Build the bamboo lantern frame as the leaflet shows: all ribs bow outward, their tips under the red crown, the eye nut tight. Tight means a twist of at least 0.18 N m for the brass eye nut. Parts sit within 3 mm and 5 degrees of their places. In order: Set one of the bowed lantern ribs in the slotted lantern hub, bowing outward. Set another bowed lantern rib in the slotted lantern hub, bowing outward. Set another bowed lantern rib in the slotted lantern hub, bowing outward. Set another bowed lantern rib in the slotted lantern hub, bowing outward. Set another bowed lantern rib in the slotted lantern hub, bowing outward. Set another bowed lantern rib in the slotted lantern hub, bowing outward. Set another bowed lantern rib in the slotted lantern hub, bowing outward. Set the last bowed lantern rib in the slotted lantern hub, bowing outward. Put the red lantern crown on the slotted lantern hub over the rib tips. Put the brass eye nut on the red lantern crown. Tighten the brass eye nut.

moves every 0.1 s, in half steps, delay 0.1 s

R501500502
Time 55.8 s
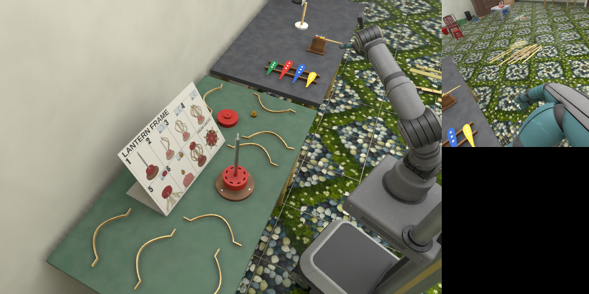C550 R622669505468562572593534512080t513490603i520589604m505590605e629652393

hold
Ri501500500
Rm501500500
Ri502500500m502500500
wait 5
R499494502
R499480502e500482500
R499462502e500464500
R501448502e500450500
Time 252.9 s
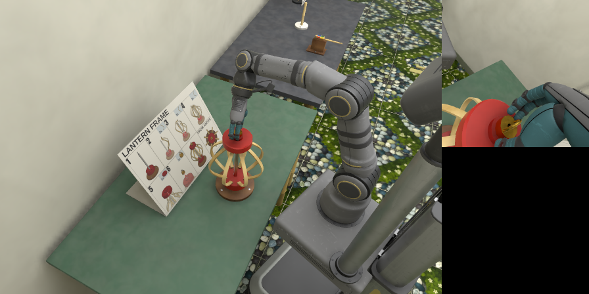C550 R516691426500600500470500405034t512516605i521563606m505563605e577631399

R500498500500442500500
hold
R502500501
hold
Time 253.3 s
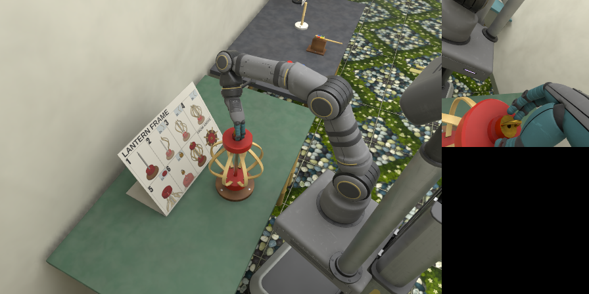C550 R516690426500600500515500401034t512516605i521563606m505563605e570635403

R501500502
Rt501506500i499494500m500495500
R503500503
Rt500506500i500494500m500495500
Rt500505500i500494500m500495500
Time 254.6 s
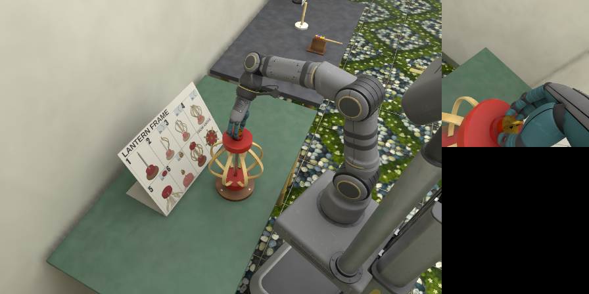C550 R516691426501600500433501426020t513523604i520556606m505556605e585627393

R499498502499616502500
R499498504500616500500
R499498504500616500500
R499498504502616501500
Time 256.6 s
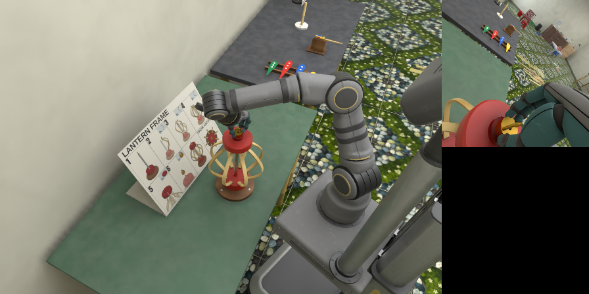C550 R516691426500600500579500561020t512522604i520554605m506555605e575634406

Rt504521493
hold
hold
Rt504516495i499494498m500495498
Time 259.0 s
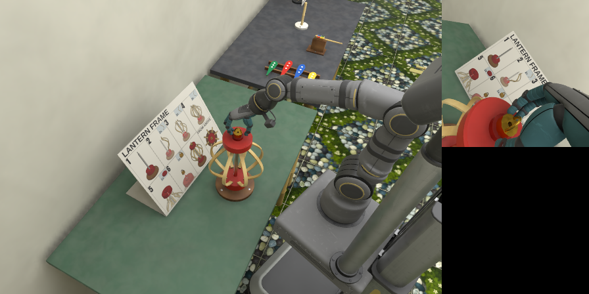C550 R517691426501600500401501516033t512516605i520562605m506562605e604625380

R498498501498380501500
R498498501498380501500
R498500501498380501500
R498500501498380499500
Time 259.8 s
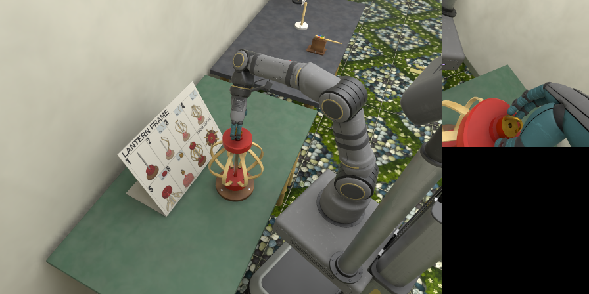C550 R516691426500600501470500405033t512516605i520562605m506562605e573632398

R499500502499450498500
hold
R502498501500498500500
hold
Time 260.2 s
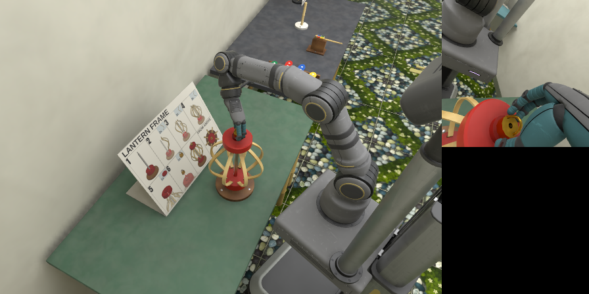C550 R516691426501600499521499402033t512516605i520562605m506562605e566636401

Rt501501500
Rt501506500i500496500m500495500
hold
Rt500505500i500496500
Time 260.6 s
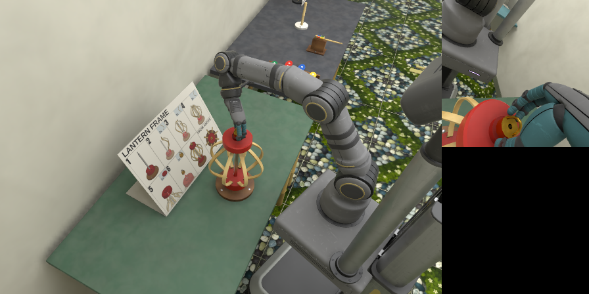C550 R516691426500600500521500402031t513517605i520561605m506562605e566636401

Rt500505500i500496500m500495500
Rt500499500i500496500m500495500
Rt500502499i499500500m500499500
Rt501510497i499497499m500497498
Rt501518495i499494498m499494497
Rt502521493i499491497m499491496
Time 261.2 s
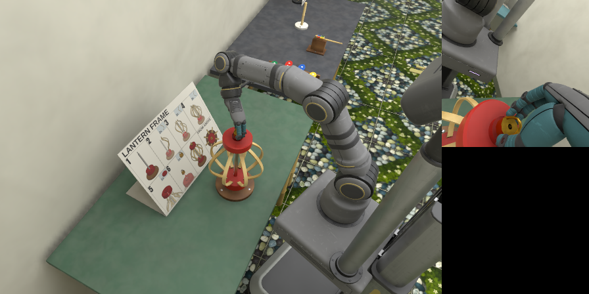C550 R516691426500600500521500402022t513522604i520557605m506557605e566636400

hold
R502500501500526500500t502519494i499491498m500491497
R500500500500568500500
R500500500500602500500
R502498501500616500500
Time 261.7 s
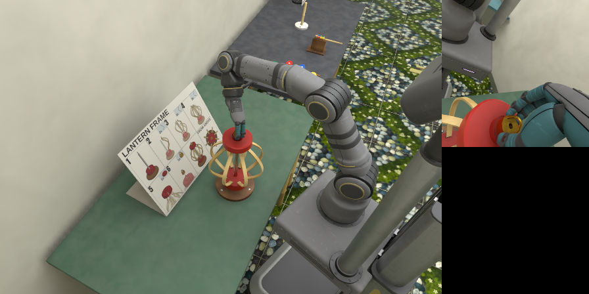C550 R516691426500600500504500400021t513523604i520557605m505557605e569634400

R501498502500618500500
R499500502500618500500
R499500502500618500500
R499500502500620500500
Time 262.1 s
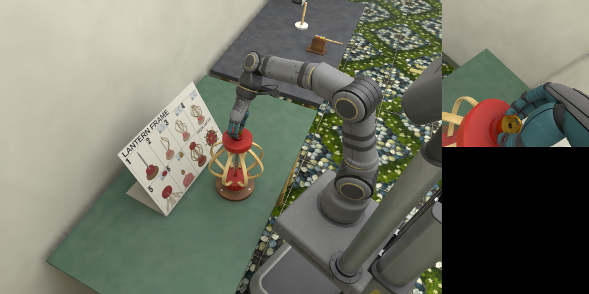C550 R516691426500600500434500425021t513523604i520557605m505556605e583627392

R499500502500620500500
R499500502500618500500
R499500502500616500500
R499498502502612501500
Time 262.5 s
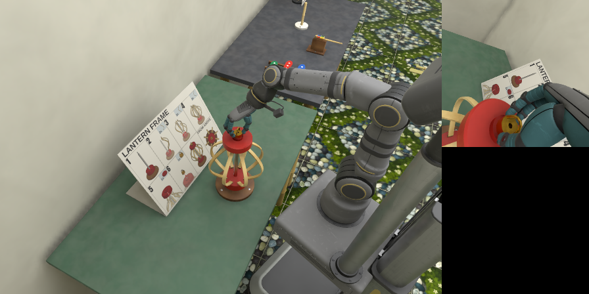C550 R516691426501600499400501491021t513523604i520557605m505556605e600625383

R499498504502610501500
R499500504500608500500
R499500504500610500500
R499500504500614500500
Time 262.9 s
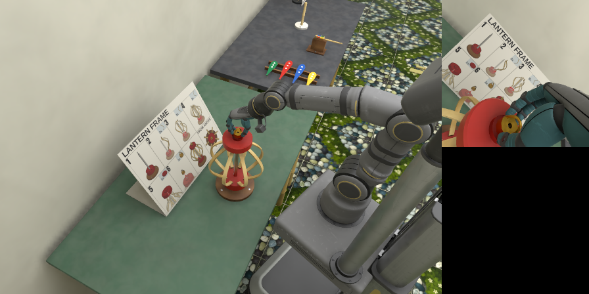C550 R516691426500600500414501551021t513523604i520557605m505556605e605626374

R499500504501618498500
R501500504500620500500
R501500504502620501500
R501498504502620501500
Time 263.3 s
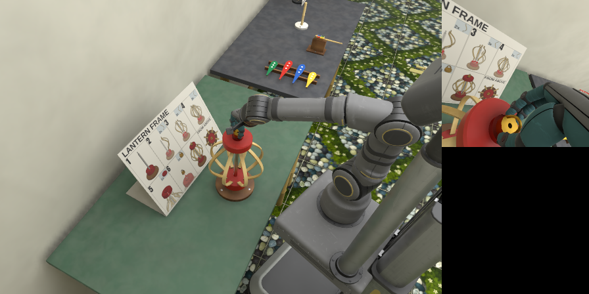C550 R516691425501600499479501598020t513523604i520557605m505556605e596625375

R501498504500620500500
R501500504500620500500
R501500504501620498500
R501500504501620498500
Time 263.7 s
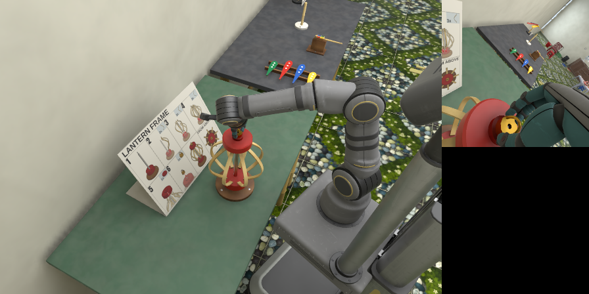C550 R516691425499600499553501585021t513523604i520556605m505556605e582628394

R503500505499608498500
R503500503499570498500
hold
hold
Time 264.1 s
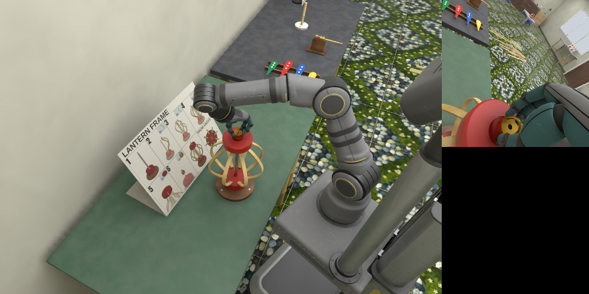C550 R516691426500600500592500538021t512523604i520556605m505556605e570636404

hold
Rt502513496i499495498m500495498
R503500503499498502500t500503500i500499500m500499500e499496487
Rt500499500i500501500m500501500e500494484
R502500501499490502500t500499500i500502500m500502500
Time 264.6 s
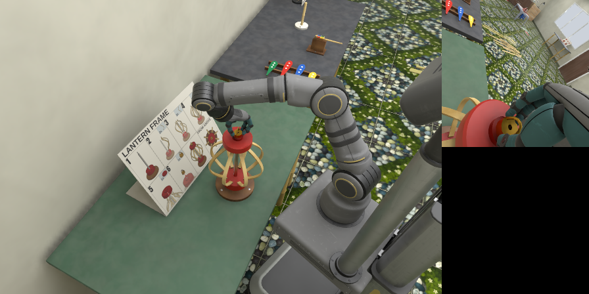C550 R516691426501600500595499532022t512521604i520555605m505556605e569636404

R500500500498454499500t500499500i500503500m500503500
R500500500498416499500t500499500i500503500m500503500
R502498501500390500500t500496499i500505500m500504500
R502498501499382502500t501497500
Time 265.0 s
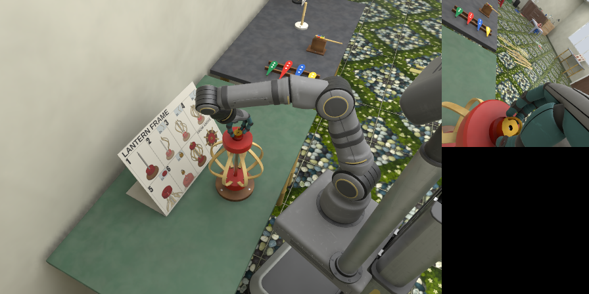C550 R516691426500600499584500555027t512519605i520558605m505559605e572633399

R502498501499382502500
R502498501500382500500m500501500
R502500501500382500500m500501500
R501500502500382500500
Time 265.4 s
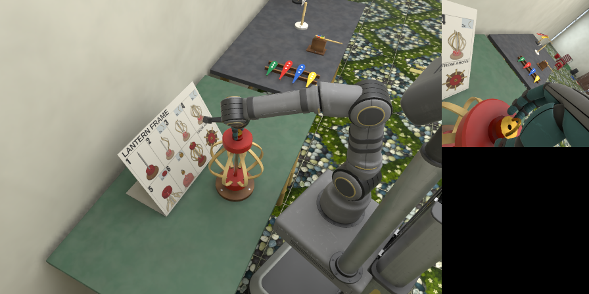C550 R516691426500600499523501597033t513516605i520562605m505562605e588626386

R501498502499382502500
R499496502499382504500
R499496504499386504500
R499496504499390504500
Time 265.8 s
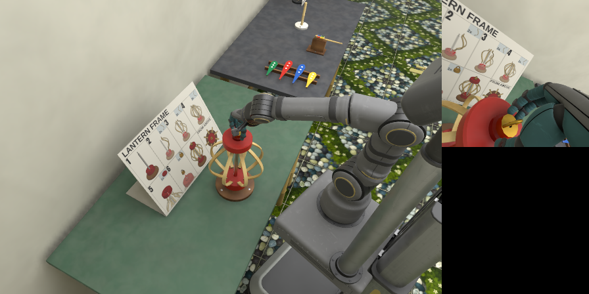C550 R516691425501600500449501586034t513516605i520562605m505562605e601626372

R499498504498392501500
R499500504498392501500
R499500504498390501500
R497500503498386501500
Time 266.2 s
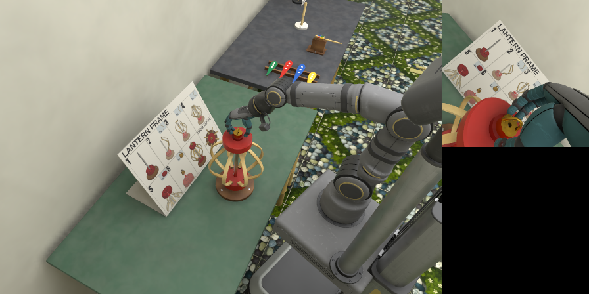C550 R517691426501600500406501533034t513516605i520562605m505562605e606625378

R498498501498382501500
R498498501498380501500
R498498501498380501500
R498500501498380501500
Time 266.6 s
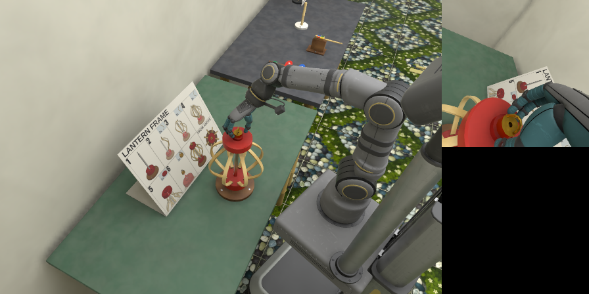C550 R517691426501600500408501461034t513516605i520562605m505562605e594625387

R498500501498380499500
R499500502498380499500
R500500500498380499500
R500502500498382499500
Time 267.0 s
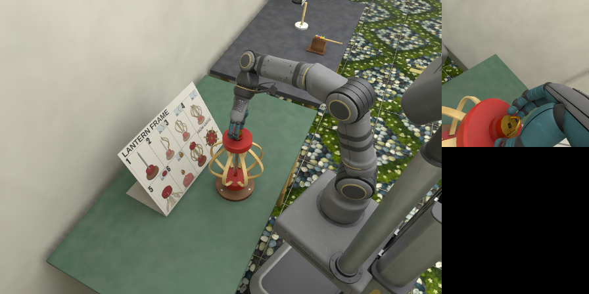C550 R516691426500600501461501408034t513516605i520562605m505562605e576630395

R500500500498410499500
R499500502498450499500
hold
R502500501
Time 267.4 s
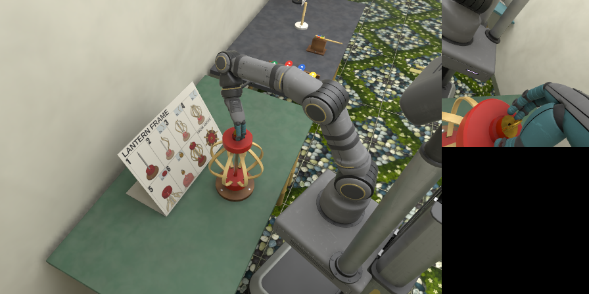C550 R516691426500600499519499402034t513516605i520562605m505562605e566636400

hold
Rt500501500
Rt500506500i500496500m500495500
hold
Rt500506500i500496500
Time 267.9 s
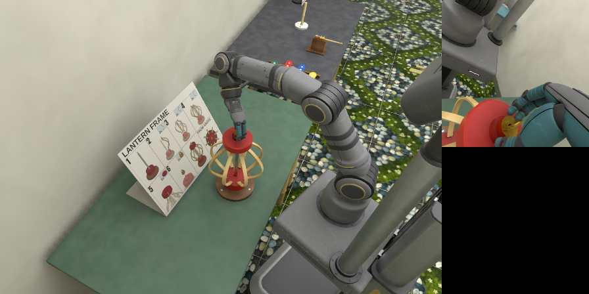C550 R516691426500600499520499402031t513517605i520562605m505562605e566636400

Rt500505500i500496500m500495500
Rt500500499i500496500m500498500
Ri500496500m500501500
Rt500507498i499499500m500498499
Rt501516497i499496499m500494498
Rt502520495i499494498m500491497
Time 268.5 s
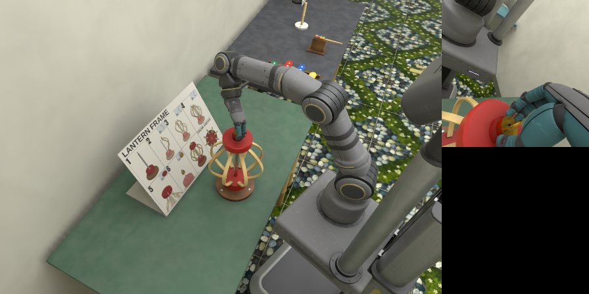C550 R516691426500600499520499402023t513521604i520557605m505557605e566636400

Rt501515496i499494498m500493497
R502500501500526500500
R502500501502568501500m499492498
R502498501500602500500t501515496
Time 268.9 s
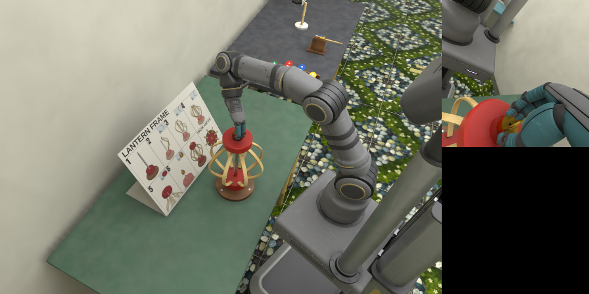C550 R516691426500600500511500401021t513523604i520557605m506557605e566636400

R500498500500616500500
R499498502500618500500t501516495i499493498m500491497
R499498502500618500500t502518494i499492498m500491496
R499498502500618500500t502520493i499491497m500490496
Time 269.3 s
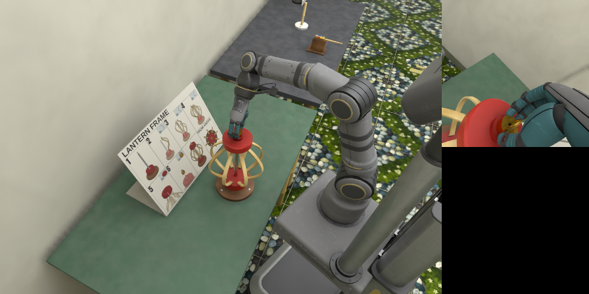C550 R516691426500600500442500419020t513523604i520556605m505556605e579629394

R499498502500618500500
R499498502500618500500
R499498502500620500500
R499498502500618500500
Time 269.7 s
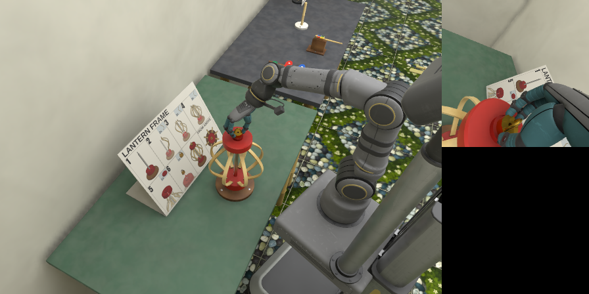C550 R516691426501600500402501482020t513524604i521556605m505556605e597625386

R499498502502614501500
R499498502502610501500
R499498504502608501500
R499498504500610500500
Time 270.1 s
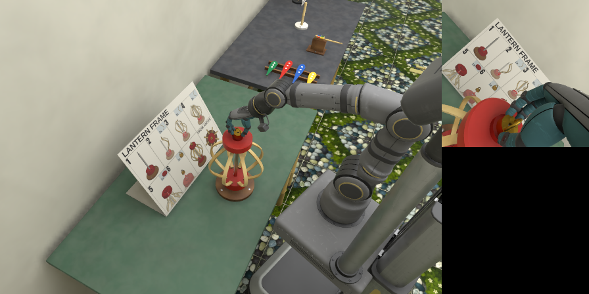C550 R516691425501600500414501552020t513524604i521557605m505556605e606626377

R499498504500614500500
R499500504502618501500
R498500506502620501500
R500498506502620501500
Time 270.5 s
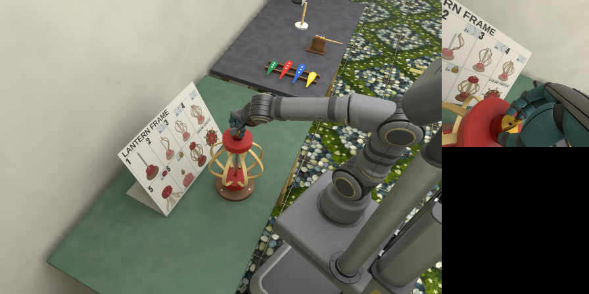C550 R516691425501600499470501595020t513524604i521556605m505556605e599626373

R500498506502620501500
R500498506502620501500
R501498504500620500500
R501498504500620500500
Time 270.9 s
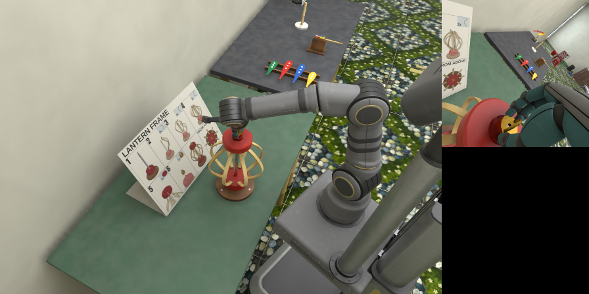C550 R516691425500600500545500589020t512523604i521556604m505556605e585627389

R503500505500620500500
R503500505501606498500
R503498503499568498500
R503498503
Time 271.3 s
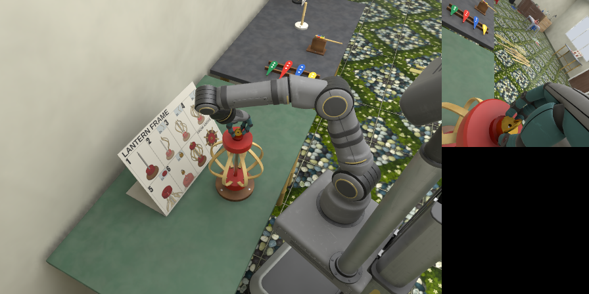C550 R516691426500600500592500538020t511523604i520555604m505556605e571634401

hold
Rt505520493
hold
Rt503514497i499495499m500494498
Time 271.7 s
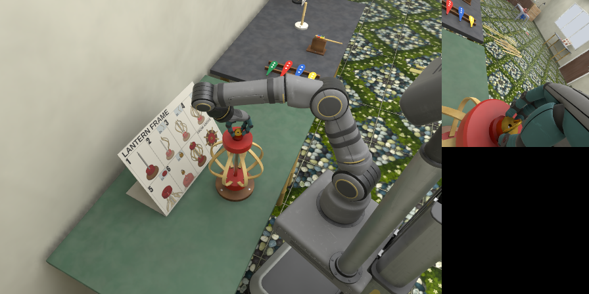C550 R516691426501600500595499532020t511523604i520555604m505556605e569636403

Rt500503500i500499500m500499500
R503500503t499499500i500501500m500501500
R501500502499498502500i500502500m500502500
R501502502499484502500t500499499i500503500m500503500
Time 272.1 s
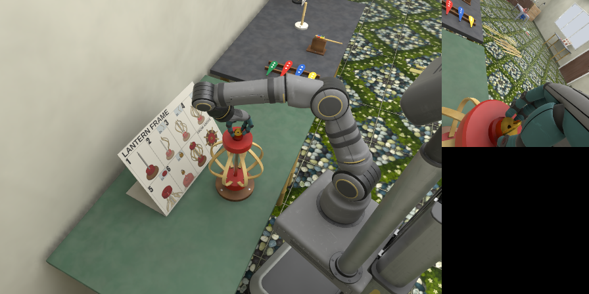C550 R516691426501600500595499532023t511520605i521556604m505556605e569636403

R502500501499446502500t500499499i500503500m500503500
R502500501498410499500t501496500i500505500m500504500
R502498501500388500500t502496500i500503501
R502498501500382500500m501503500
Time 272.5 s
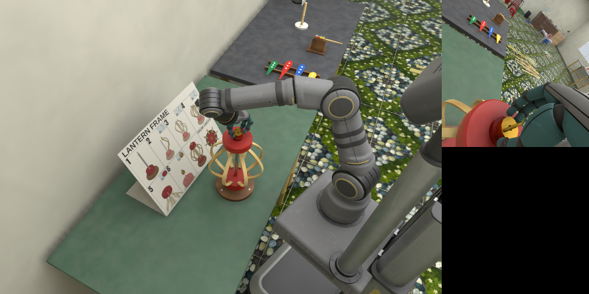C550 R516691426500600500582500558028t511518604i521559604m505560605e573632399

R502498501500380500500t501499500i499501500
R502500501500382500500i499501500
R500500500500382500500
R499498502499382502500
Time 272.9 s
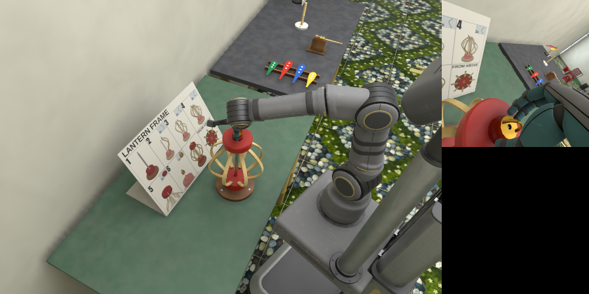C550 R516691426501600500510500600034t512516604i520562605m506563605e589626385

R499498502499380502500
R501496502499382502500
R501496504499386504500
R499496504497390503500
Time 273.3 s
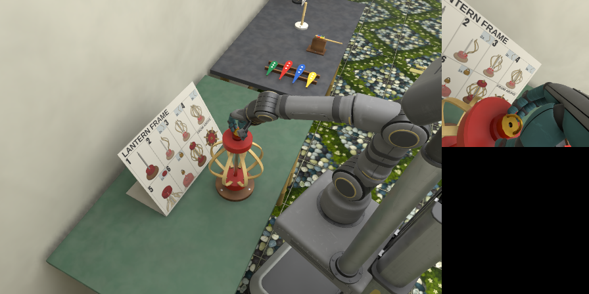C550 R517691425501600500438501579034t512516604i520562605m506563605e601626372

R499498504498392501500
R499500504498392501500
R497500503498390501500
R497500503498384501500
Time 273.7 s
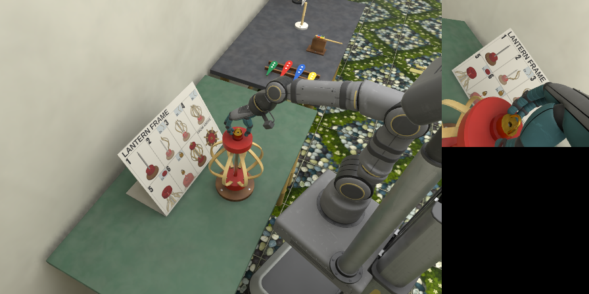C550 R517691426501600500402501521034t512516604i520562605m506563605e605625379

R498498501498380501500
R498498501498380501500
R498498501498380501500
R498500501498380501500
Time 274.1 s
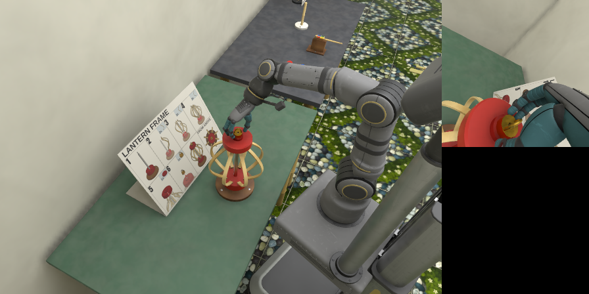C550 R516691426501600501415501448034t512516604i520562605m506563605e593625387

R499500502498380499500
R500500500498380499500
R500502500498380499500
R500502500498384499500
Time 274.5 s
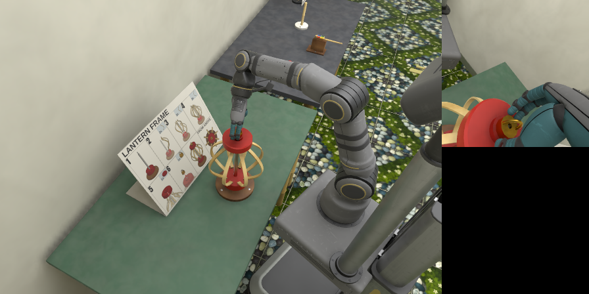C550 R516691426500600500475500403034t512516604i520562605m506563605e575631396

R499500502498416499500
hold
R502500501500488500500
hold
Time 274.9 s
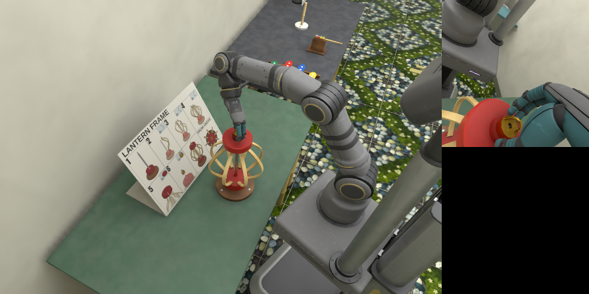C550 R516691426500600499521499402034t512516604i520562605m506563605e566636400

hold
R499498502t500502500i500499500m500498500
Rt500505500i500495500m500495500
Rm500495500
Rt500504500i500495500m500495500
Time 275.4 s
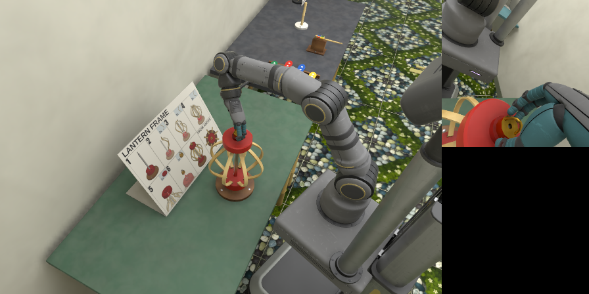C550 R516691426500600500522500402031t512518604i520561605m506561605e566636400

Rt500504500i500495500m500495500
Rt500504500i501500500m500499500
R501500502t500501500i500499500m500498500
Rt501509498i499495499m500495498
Rt502516495i499491497m499491496
Rt502516495i499491497
R501500502500504500500t502517495i499490497m499490496
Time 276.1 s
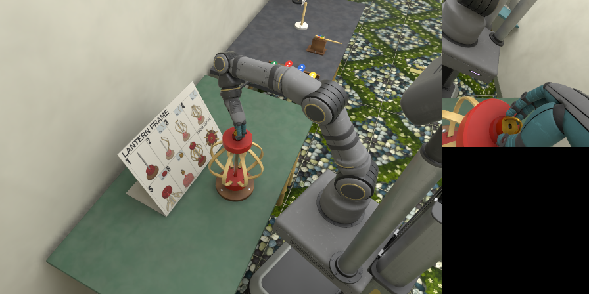C550 R516691426500600500522500402021t512522604i520556605m505556605e566636400

R501498502500534500500m500490497
R501498502500574500500t502517495
R501498502500602500500t502518494i498490497
R501498502500614500500t502519494m500489496
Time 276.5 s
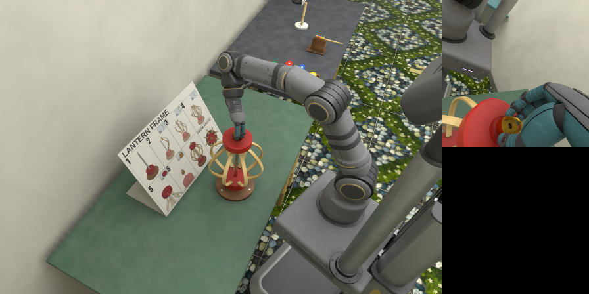C550 R516691426500600500510500400020t512523604i521556605m505556605e569634399

R501498502500616500500
R501498502500616500500i498489497
R501498502500616500500
R501500502500616500500
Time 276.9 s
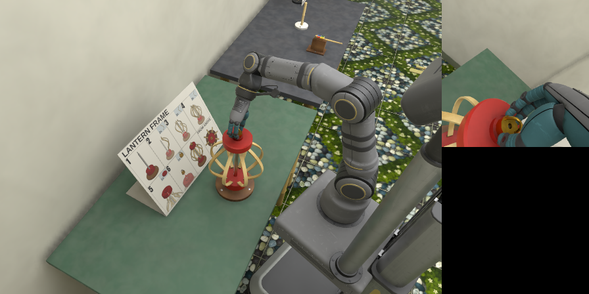C550 R516691426500600500435500424020t512523604i520556605m506556605e583628392

R501500502500616500500
R501500502500614500500
R501498502500612500500
R501498502502612501500
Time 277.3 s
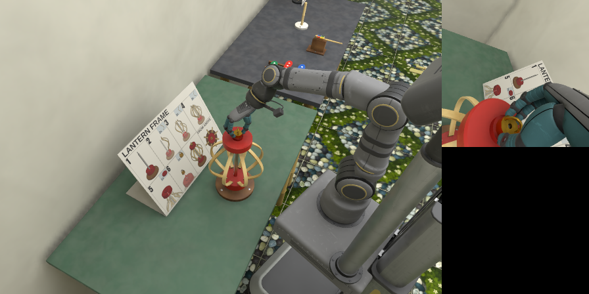C550 R516691426501600500402501479020t512523604i520556605m506556605e600625384

R501498502502610501500
R501500502502610501500
R501500502500610500500
R501500502500612500500
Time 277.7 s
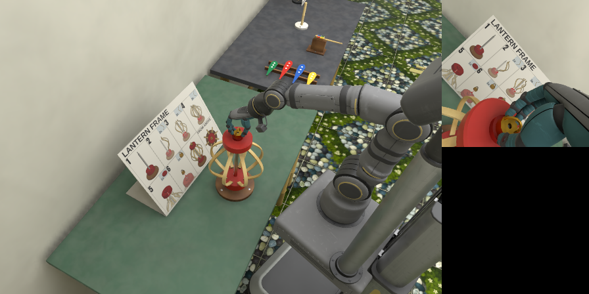C550 R516691426500600499417501556020t513523604i521556605m506556605e605626375

R499500502502614499500
R501500504502616499500
R501498504502618501500
R501498504502616501500
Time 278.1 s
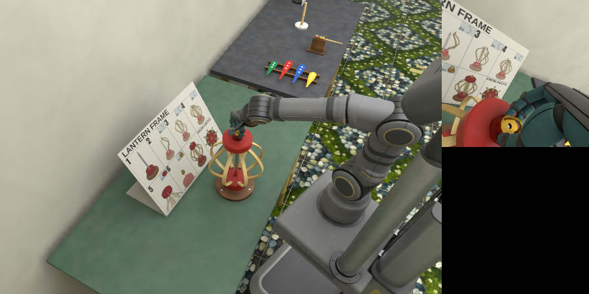C550 R516691426501600499474501597020t513523604i521556605m506555605e597625374

R501498504500604500500
R501498504500584500500
R501500502500568500500
R501500502500562500500
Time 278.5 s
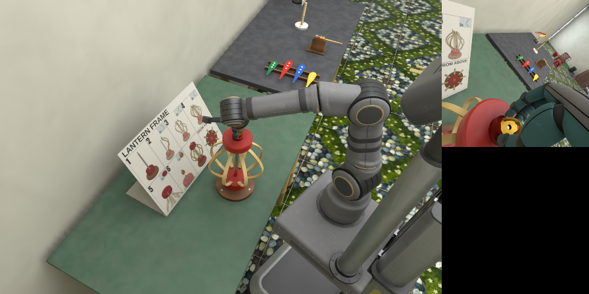C550 R516691426500600500540500592020t512522604i520555605m506555605e584627390

R501500502500560500500t504521493i498491497m499491496
R501498502500560500500
R501498502501546498500
hold
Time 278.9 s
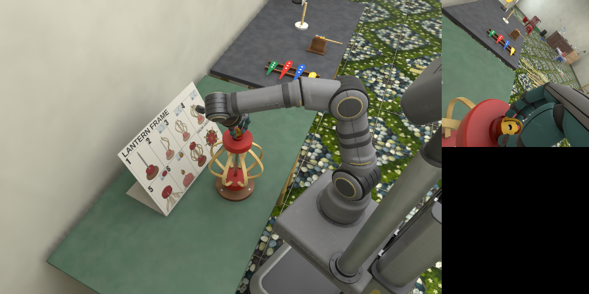C550 R516691426500600500572500570020t511522604i520555605m505555605e576631398

R504498501500508500500
R504498501
hold
Rt506520494
